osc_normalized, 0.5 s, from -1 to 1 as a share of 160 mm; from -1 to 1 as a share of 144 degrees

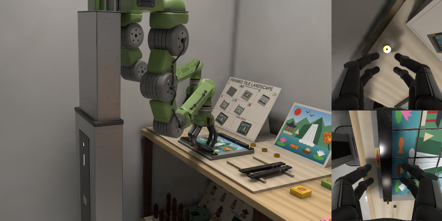R 356 -35 51, 0 3 -100, 100 -1 0, 66, tips 18 -41 146, 18 41 147, -18 41 146, -18 -41 146. L 565 389 94, 0 0 -100, 61 -79 0, 33, tips 18 25 147, 18 -24 147, -18 -25 147, -18 25 147. Base. Camera -560 -1414 581, 45 86 -22, 89 -46 3

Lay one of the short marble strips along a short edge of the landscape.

[0.463, -0.262, 0.188, -0.009, 0.002, 0.000, -0.05, 0.000, 0.000, 0.000, 0.000, 0.000, 0.000, 0.000, 0.000, 0.000, 0.000, 0.000, 0.000, 0.000, -0.001, 0.000, 0.000, 0.000, 0.000, 0.48, 0.000, 0.000, 0.000, 0.000, 0.000, 0.000, 0.000, 0.000, 0.000, 0.000, 0.000, 0.000, 0.000, 0.000, 0.000]
